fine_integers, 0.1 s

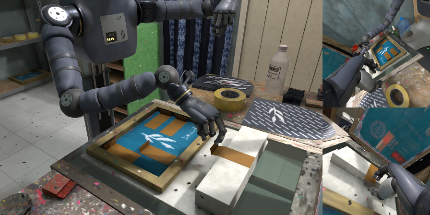R 687 -102 105, 24 4 -97, 96 15 24, 28, tips 15 25 124, 24 68 125, 6 68 125, -10 40 66, -22 40 59. L 478 243 328, 0 0 -100, -13 99 0, 28, tips 15 -25 124, 24 -68 125, 6 -68 125, -10 -40 66, -21 -39 59. Base. Camera 999 -634 538, -61 63 -48, 72 69 -1
68733,-10194,10491,19323,22573,2733,2796,1506,2530,12428,2401,6815,12530,607,6836,12533,-1000,4042,6567,-2164,3958,5945,47756,24322,32833,2110,-31324,14,2787,1499,-2545,12419,2358,-6817,12548,630,-6847,12507,-960,-4004,6567,-2094,-3932,5942,0,0,0

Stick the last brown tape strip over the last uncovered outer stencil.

69484,-9742,10192,19294,22454,2838,2851,1520,2512,12423,2411,6881,12549,601,6913,12559,-1002,4108,6590,-2142,3960,5955,47727,24276,32852,2111,-31321,15,2812,1513,-2539,12421,2359,-6892,12532,628,-6863,12513,-963,-4008,6483,-2071,-3928,5945,10,0,0
